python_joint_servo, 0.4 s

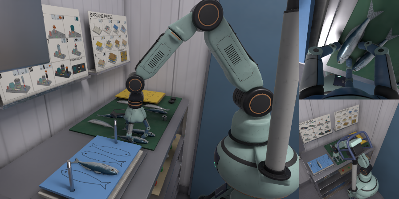R joints -19 25 110 -4 38 111, 422 154 923, 0 0 -100, 3 -100 0, 52, tips 0 -34 147, 30 17 147, -30 17 147. Torso joints 280. Base. Camera 123 815 1381, 31 -88 -36, -94 -35 4
arm.servo_j([-0.338, 0.432, 1.925, -0.069, 0.660, 1.934])
arm.gripper.move(0.052)
arm.move_thumb(0.000, -0.034, 0.147)
arm.move_index(0.030, 0.017, 0.147)
arm.move_middle(-0.030, 0.017, 0.147)
torso.move(0.280)
base.move(0.000, 0.000, 0.000)

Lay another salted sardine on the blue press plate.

arm.servo_j([-0.338, 0.437, 1.924, -0.069, 0.655, 1.934])
arm.gripper.move(0.029)
arm.move_thumb(0.000, -0.022, 0.147)
arm.move_index(0.020, 0.011, 0.147)
arm.move_middle(-0.020, 0.011, 0.147)
